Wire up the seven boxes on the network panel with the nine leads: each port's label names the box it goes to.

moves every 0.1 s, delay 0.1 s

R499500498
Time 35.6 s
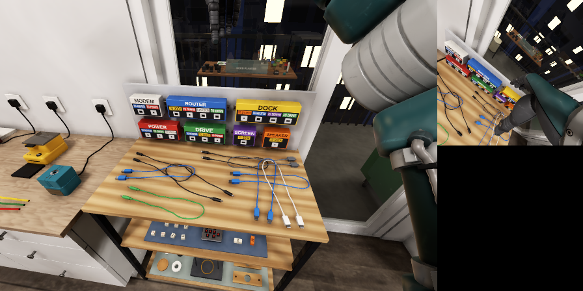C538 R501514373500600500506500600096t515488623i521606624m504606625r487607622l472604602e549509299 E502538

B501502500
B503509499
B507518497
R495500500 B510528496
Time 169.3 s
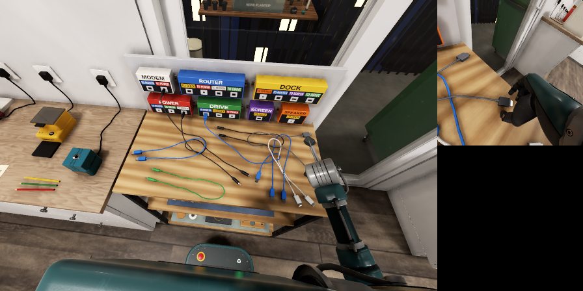C557 R593658320494597524598500521027t515518624i515575625m506543574r490541566l479540559e581625221 E506557

R501494490
R501497492
hold
hold
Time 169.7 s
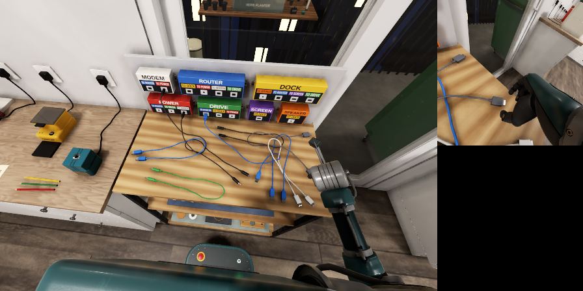C557 R594656317494597524598501521027t515518624i515575625m506543574r490541566l479540559e582625218 E506557

R499500499
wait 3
Ri500502501
Rt500493501i500509502
Rt500483501i500519501
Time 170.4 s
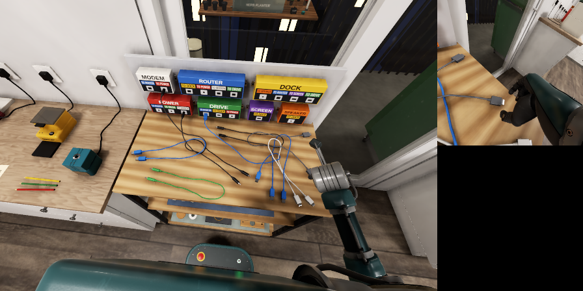C557 R594656317494597524598501521030t515516625i515579626m506543574r490541566l479540559e582625217 E506557

Rt500475499i500524498
Rt500478498i500520497
hold
hold
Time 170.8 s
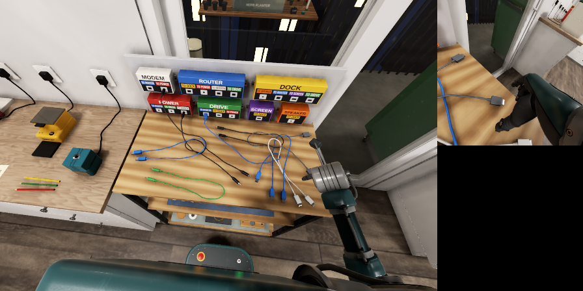C557 R594656317494597524598501521069t515491624i515604624m506543574r490541566l479540559e582625217 E506557

hold
Rt500499500
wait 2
R499489499t500503501i500497501
R499480500501499500500t500509501i500491501
R499480502501494500500t500513501i500488501e513492500
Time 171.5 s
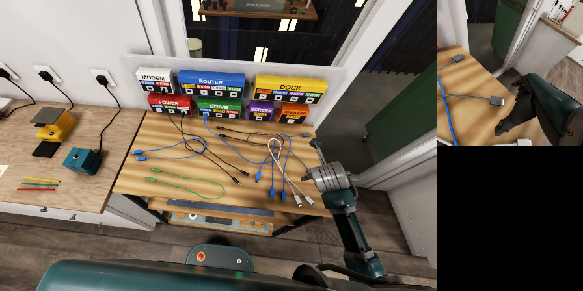C557 R594653317494597525598500521068t515489624i515602625m506543574r490541566l479540559e583624218 E506557

R498485503501488500500t500512500i500491500
R499490502501484500500t500509497i500495498
R499494502501482501500t500510490i500493489
R498496503502482501500t501512483i501490483
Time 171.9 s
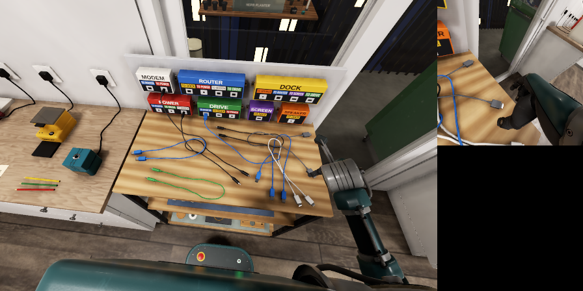C557 R593648318489596524592500539046t515505623i515589625m506543574r490541566l479540559e590618215 E506557

R499497503502482501500i501491484
R499498503502481501500t500510492i501491492
R499498503502481501500t500511497i501489498e520478491
R498499503501482501500t501511499i502489500
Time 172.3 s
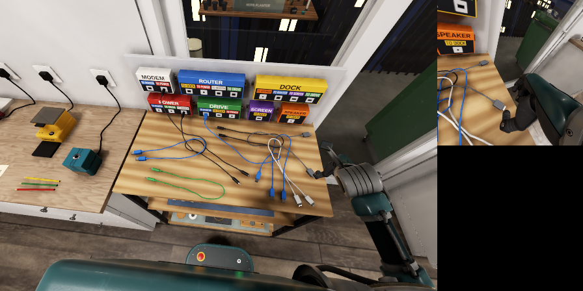C557 R593647320481596522577500563025t516519607i516575608m506543574r490541566l479540559e597611210 E506557

R498499504501482501500t501508500i501495500
R498500504502482501500t501505500i501495500
R499500504502482501500t500503500
R499500504501482502500t499495499i500496499
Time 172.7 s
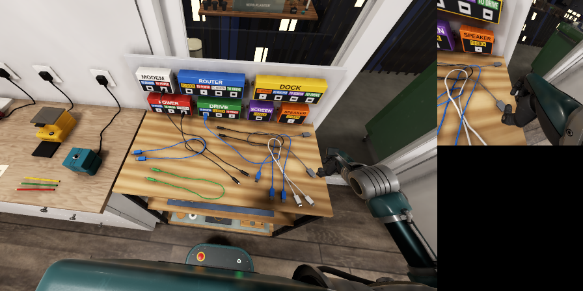C557 R592647321474595518557500582010t517529607i518565608m506543574r490541566l479540559e605602210 E506557

R498501504501481502500t500497500i500499500
R497501504501481501500t501500500
R497501504501482501500t501504499i501496499m500500499r500500499l500500499
R498500504501482502500t500501500i499500500m500500501r500499500l500499500
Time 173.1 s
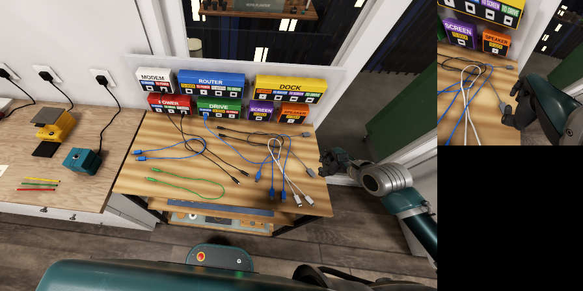C557 R591647323469594510532500595011t518528607i518563608m506543574r490541566l479540559e612591214 E506557

R498500504501481502500t500501500i500499500m500500501
R498500504501481502500t500501500i500502500r500500501l500500501
R498501504500482501500i500501500
R497501503500482501500t500501500
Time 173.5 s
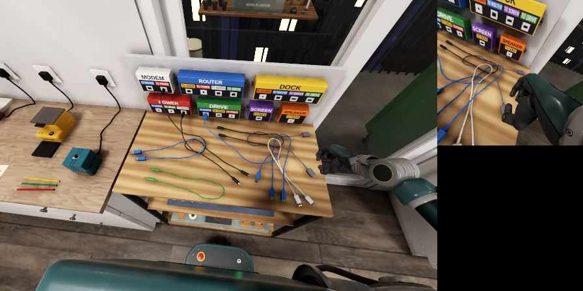C557 R591648325465593502504500600009t518530606i518563608m506543574r490540566l478539560e616585220 E506557

R496501503501481502500
R497501503501481502500
R496501504500481502500
R496501504500481501500
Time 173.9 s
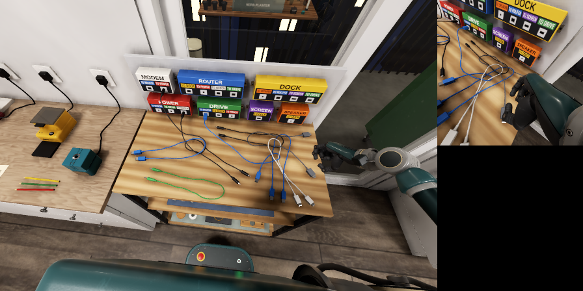C557 R590649326463593493480499598008t518531606i518563608m506543574r490540566l478539560e614590225 E506557

R497502504500481501500
R498502503500481501500
R497502503500481501500
R497502503500482501500
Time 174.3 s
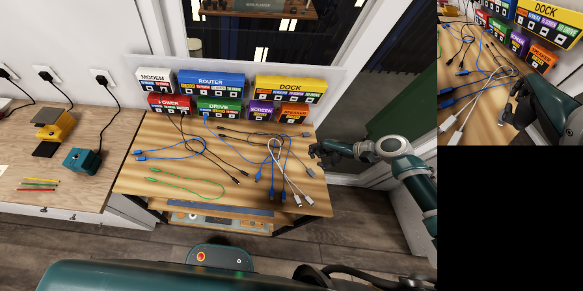C557 R590650327465592482453499588008t518531606i518563608m506543574r490540566l478539560e611596235 E506557

R497501503500482501500
R497501503499481501500
R497502503499481501500
R497503503499482501500
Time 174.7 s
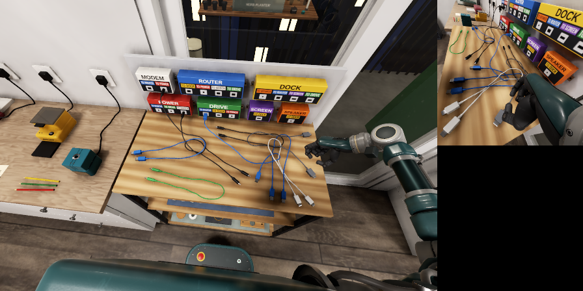C557 R589651328469591472431498572008t518531606i518563608m506543574r490540566l478539560e608599247 E506557

R497503503500482500500
R497502503500481500500
R497502502499481500500
R497502502499482500500
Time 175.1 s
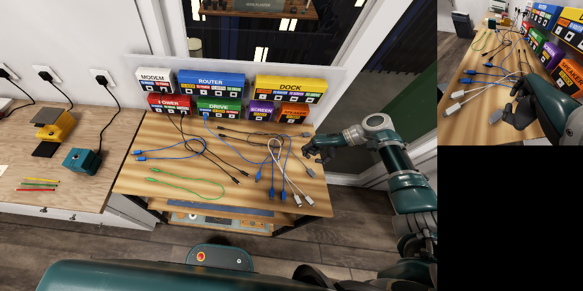C557 R589653330478590463412498547008t518531606i518563608m506543574r490540566l478539560e602599263 E506557

R497502502499482500500
R496502502499482500500
R496503502499481500500
R497503501499481500500
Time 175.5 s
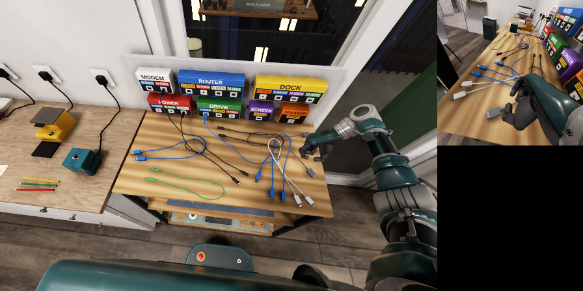C557 R588654331487590458403498524008t518531606i518563608m506543574r490540566l478539560e598598272 E506557

R497502501499482500500
R497503501499482500500
R496503500499481500500
R496503500499482499500
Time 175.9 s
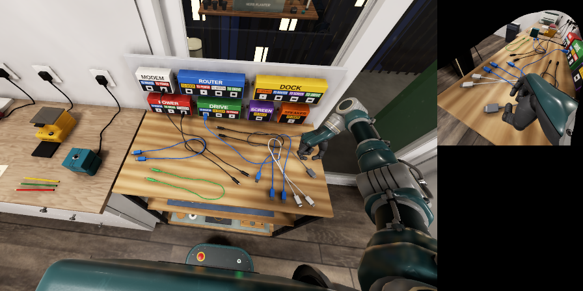C557 R588656331501589454400497493008t518531606i518563608m506543574r490540566l478539560e589594285 E506557

R497503500499483499500
R497502499499485500500
R497502499500488500500
R498504499500491499500
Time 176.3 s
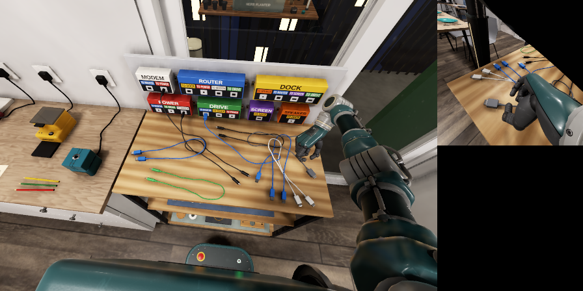C557 R588657332512588454405497469008t518531606i518563608m506543574r490540566l478539560e583592292 E506557

R498505498500494499500
R497505499500497500500
R498505498
R498503498
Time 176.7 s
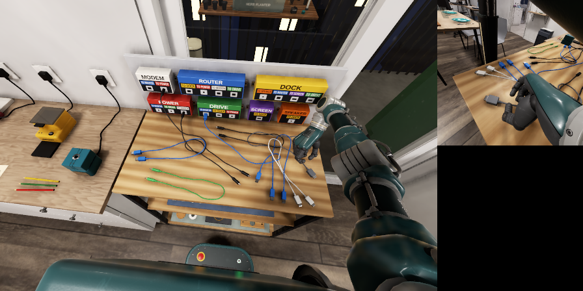C557 R588660332516588455408497462008t518531606i518563608m506543574r490540566l478539560e579592294 E506557

hold
hold
hold
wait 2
R499499495
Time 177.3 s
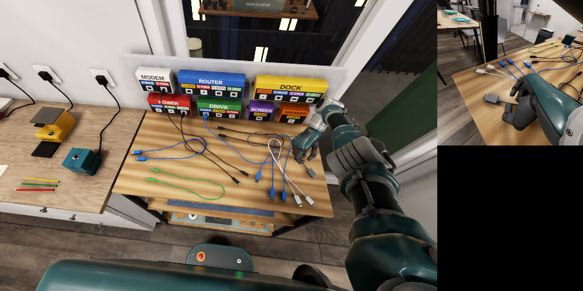C557 R588661332516588455408497462008t518531606i518563608m506543574r490540566l478539560e578591296 E506557

R500499493500499499500
R501499492501498499500e511503492
R500499492e511502493
R500500492500499500500
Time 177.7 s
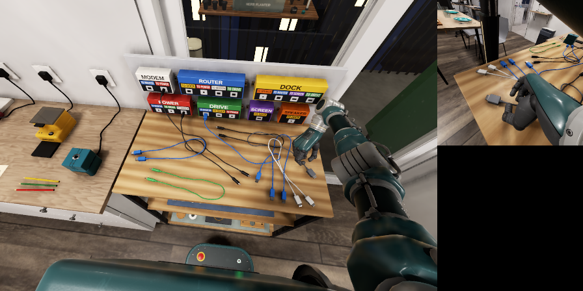C557 R588661330518588456408499460008t518531606i518563608m506543574r490540566l478539560e583593291 E506557

R500501493500498500500
R500501494
R501501493501499499500
R501502493501499499500
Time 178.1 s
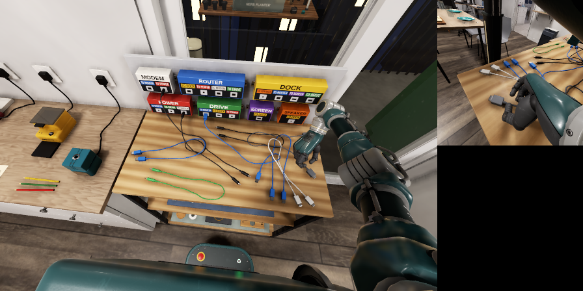C557 R589662328519588456409499458008t518531606i518563608m506543574r490540566l478539560e586595288 E506557

R500503494501498500500
R499503496
R499504496500499499500
R500504496500499499500
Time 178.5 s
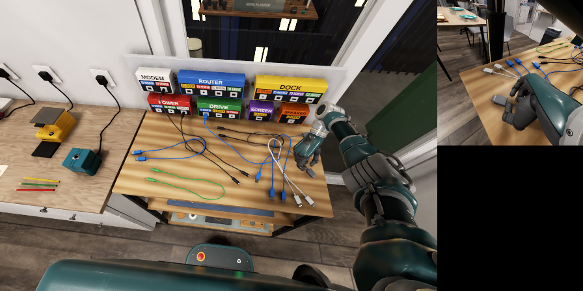C557 R590663327520588458410500456008t518531606i518563608m506543574r490540566l478539560e586596287 E506557

R499504497
R499504498
R499504499
R499502499
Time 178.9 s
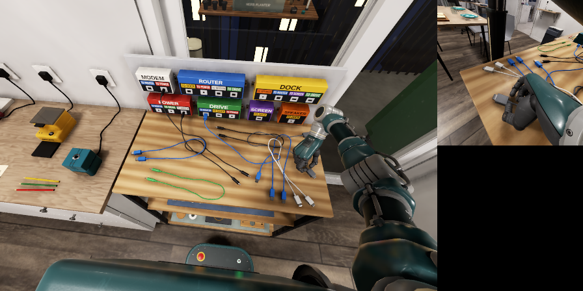C557 R590666326521588458410500455008t518531606i518563608m506543574r490540566l478539560e585596287 E506557

R499498498
Rt500499501
R499498498
hold
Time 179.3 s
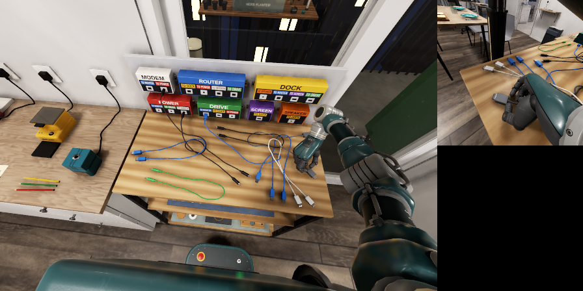C557 R590666326521588458411500455008t518531606i518563608m506543574r490540566l478539560e586596287 E506557

hold
hold
R499499500
R499499501
R499500502
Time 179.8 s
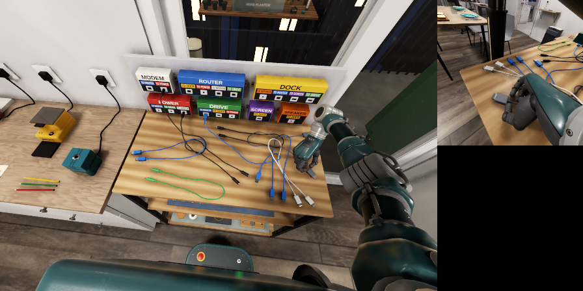C557 R590666327521588458410500456008t518530606i518563608m506543574r490540566l478539560e585596288 E506557

R499501500
R499501499
R499502498
R498502498
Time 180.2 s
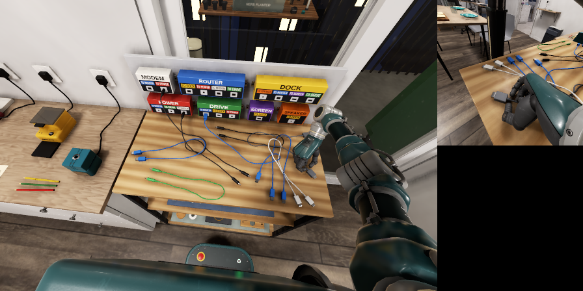C557 R590667327521588458410500456008t518530606i518563608m506543574r490540566l478539560e583596289 E506557

R498502499
R498502499
hold
R499499498t499500500
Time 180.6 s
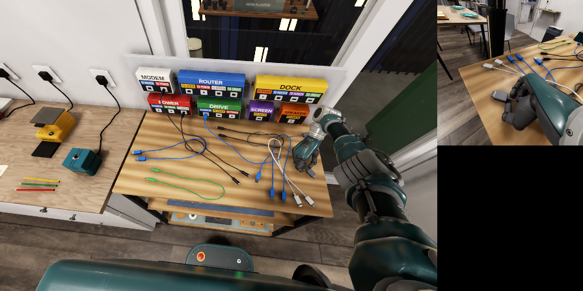C557 R590668327521588458410500455008t518530606i518563608m506543574r490540566l478539560e582596290 E506557

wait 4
Rt499500500
Rt499501500i500499500
Rt499505500i500495500
hold
R498500498t500504500i501495500
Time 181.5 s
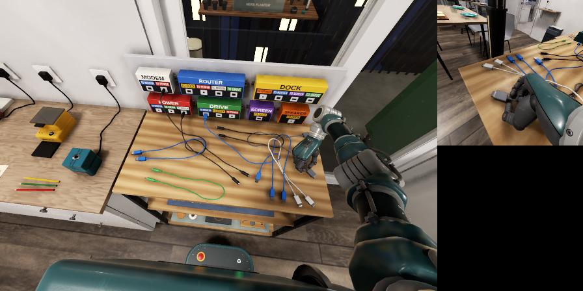C557 R590668327521588458410500455004t518533606i518561608m506543574r490540566l478539560e583596290 E506557

Ri501495500
Ri501495500
Rt499502500i500495500
Ri500495500
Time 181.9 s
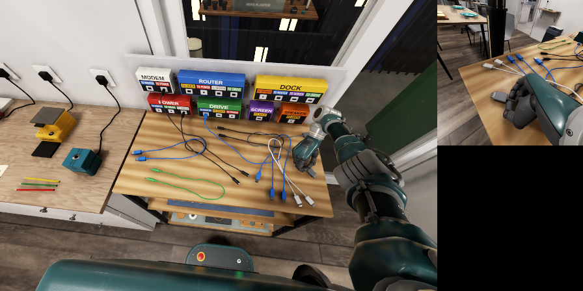C557 R590668327521588458410500455000t518536606i519555608m506543574r490540566l478539560e583596290 E506557

R499500498t500499500i500499499
Rt501506497i502493496m500500498r500500498l501500498
Rt502513493i503488492m500500497r500500497
Rt502515492i503486491m500500497r500500497l501500497
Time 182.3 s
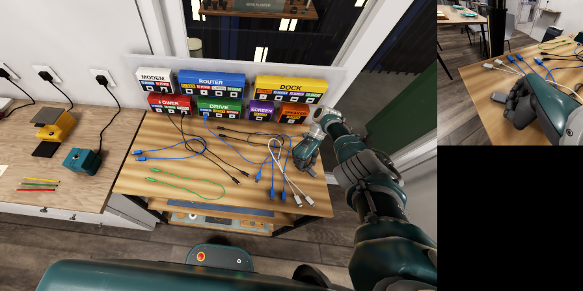C557 R590668327521588458410500455000t518537606i520553608m506543573r490540565l479539558e582596290 E506557

R499500498m500500497r500500497
Rt501515492i503486491m500500497r500500497l501500497
Rm500500497r500500497
Rm500500497r500500497l500500498
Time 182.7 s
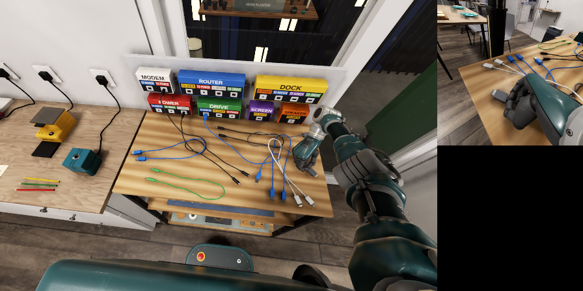C557 R590668327521588458411500455000t518537606i519552607m506543569r490540561l479539555e582596290 E506557

Rm500500497r500500497l500500498
hold
Rm500500497r500501498l500501498
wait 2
Rm500501499r499501499l500501499
hold
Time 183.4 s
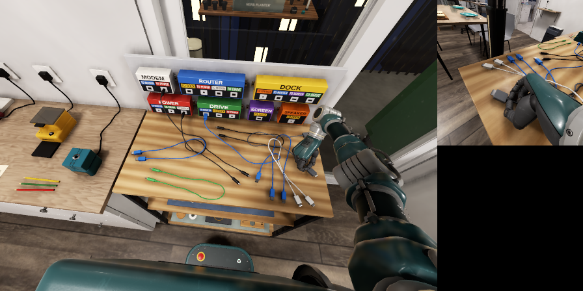C557 R590668327521588458410500455000t518538606i519552607m506544563r490541557l478541551e582596290 E506557

hold
R498492498m500501499r500501499l500501499
R498482498500501500500
R497479499500507500500t501512493i502488492r500502499
R496482500500513500500t501508496i502492496
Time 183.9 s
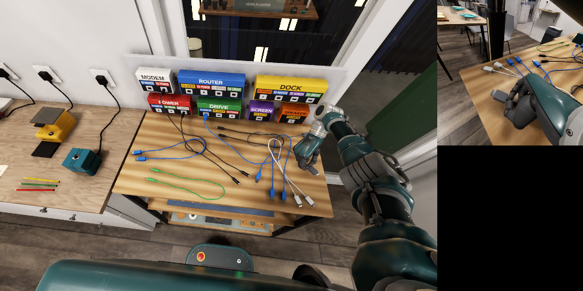C557 R589662327519588457409500459000t518538606i519552608m506545562r490542556l478542551e587596286 E506557

R495486501500517500500t500507496i501493496
R495488501500519500500
R495490501500519500500
R494491501501519499500
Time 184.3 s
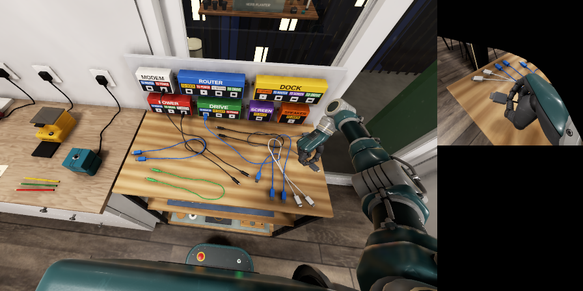C557 R587657328507588454401500485000t516537606i519552608m506545562r490543556l478542550e592596281 E506557

R493491502501520499500
R492492502500520500500
R492493502500519500500
R492494502500519499500
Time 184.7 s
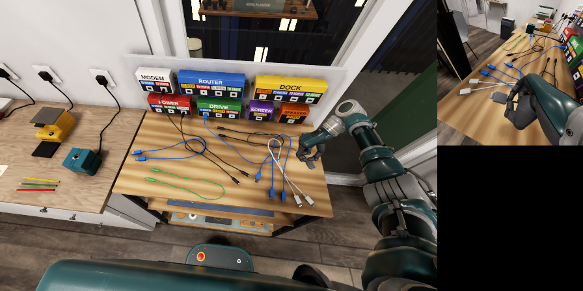C557 R584654330495589454401502515000t516537606i519552608m506545562r490543556l478542550e596598274 E506557

R491495502500519499500
R491495502501519500500e511502481
R491495503501520500500
R491495503500520499500t502508496i502492495
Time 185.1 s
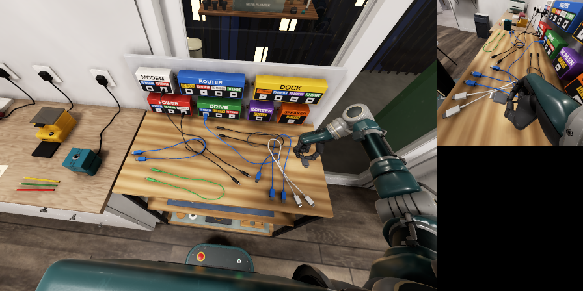C557 R580652332482589458410502543000t516537606i519552608m506545562r490543556l478542550e601600265 E506557

R491496503500519499500i502493496
R491497503500519500500
R491497502500519500500
R490497502500519499500
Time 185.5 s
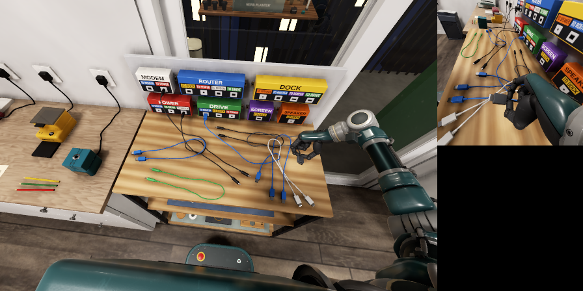C557 R576651334472589464426503567000t517537606i523552608m506545562r490543556l478542550e603601256 E506557

R490498503500520499500
R490498503500520499500
R490498503500519499500
R490498503500519499500
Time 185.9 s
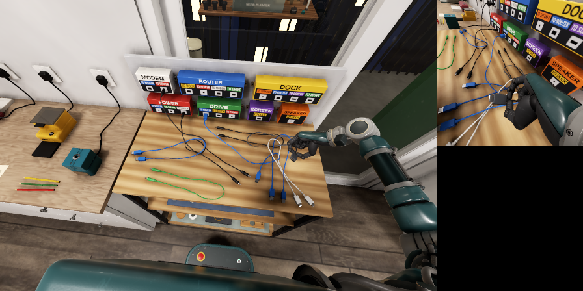C557 R572650336465590473445504584000t517537606i523552608m506545562r490543556l478542550e605602250 E506557

R490499503500519499500
R490499503500519499500
R490499503500520499500
R490499503499520500500
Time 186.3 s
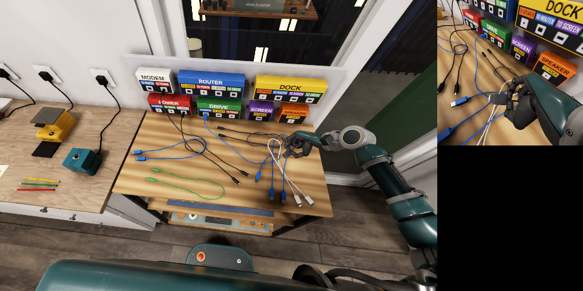C557 R568650338460590484471504596000t517537606i523552608m506545562r490543556l478542550e607602243 E506557

R490499503499519500500
R490500504500519499500
R489500504500520499500
R489500504499520499500
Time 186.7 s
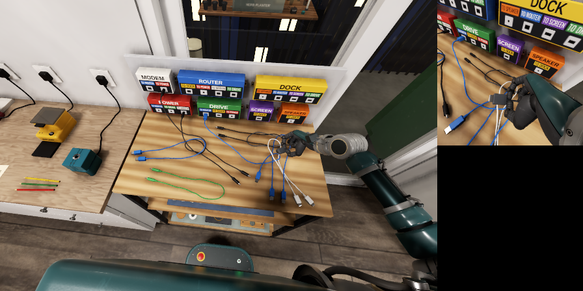C557 R564650340457590496500505600000t517537606i523552608m506545562r490543556l478542550e607603239 E506557

R489500504499520499500
R489500504499519499500
R490500504499519499500
R490501504499520499500
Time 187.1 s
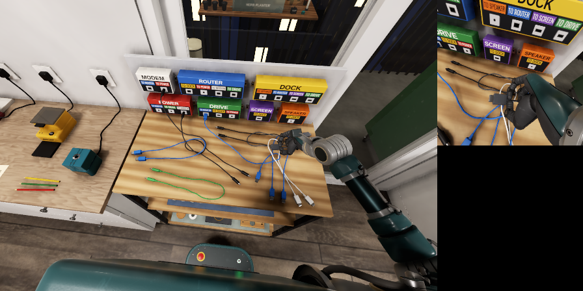C557 R560650343459591508533506594000t517537606i523552608m506545562r490543556l478542550e600611238 E506557

R490501504499520499500
R490500505499519499500
R490501505499519499500
R489501505500519500500
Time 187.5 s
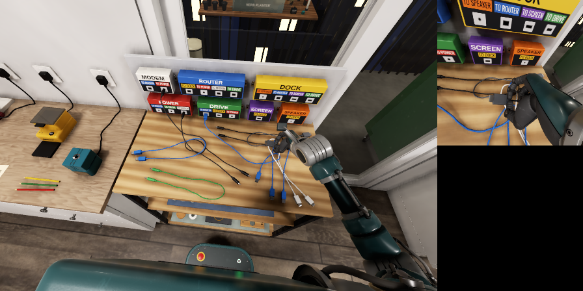C557 R557650346463591517556507583000t517537606i523552608m506545562r490543556l478542550e592618240 E506557

R489501505500519500500
R490501505499520499500
R490502506498520499500
R490502506499519499500i498493496
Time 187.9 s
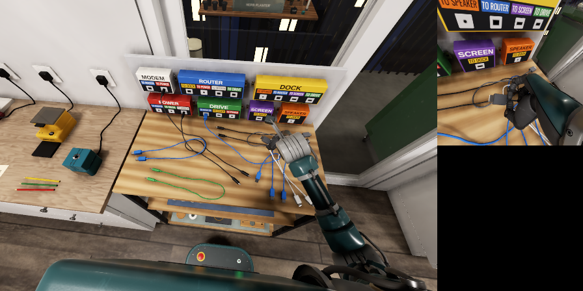C557 R553651349469591527578508563000t517537606i523552608m506545562r490543556l478542550e580626244 E506557

R491501506499519499500
R491501506499519500500
R490501507499519500500e474504519
R490502507499519499500
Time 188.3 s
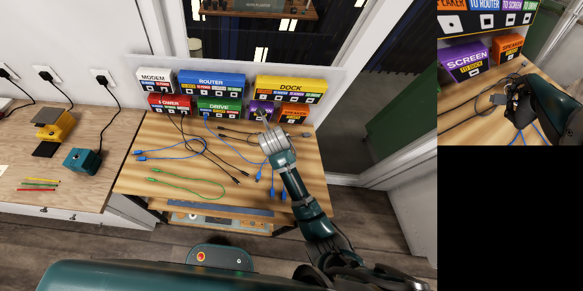C557 R549652353479592534594509534000t517537606i522552608m506545562r490543556l478542550e565631253 E506557

R492502508499519499500
R492502508499519500500
R492502508499519500500
R493502509499518500500
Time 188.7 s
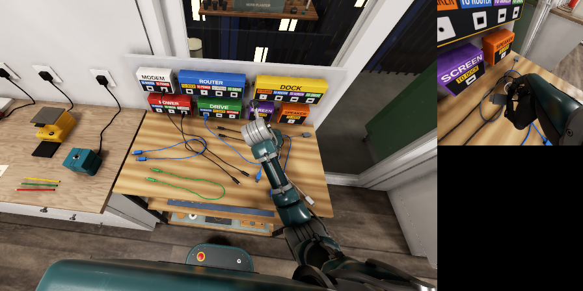C557 R547653357490592537599509506000t517537606i522552608m506545562r490543556l478542550e553631262 E506557

R493502511499515500500
R494502514499512500500
R496502515500508500500
R497501516
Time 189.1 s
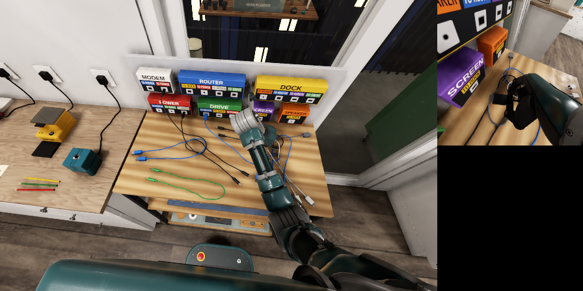C557 R545654362496593537599509487000t517537606i522552608m506545562r490543556l478542550e545628270 E506557

R499501513
R500500508
R500499503
R499499501e503498504
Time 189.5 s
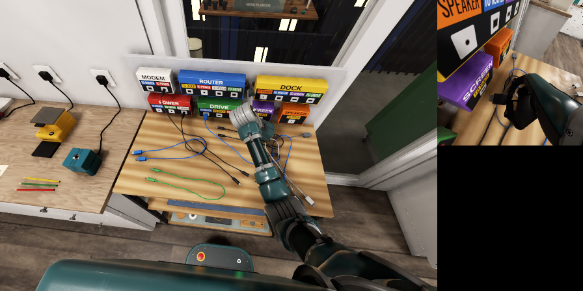C557 R545655367496593538599509487000t517537606i522552608m506545562r490543556l478542550e543626273 E506557

hold
hold
hold
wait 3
R500501501500504500500
